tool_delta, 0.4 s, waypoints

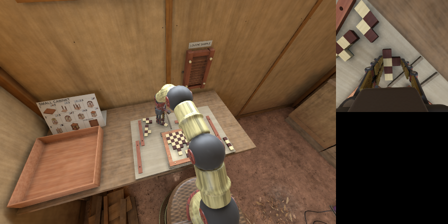R -56 927 662, 0 100 0, 51 0 86, 54. Base. Camera 969, 0 77 63, 100 0 0

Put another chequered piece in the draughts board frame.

R499498475500500499491 B500500500
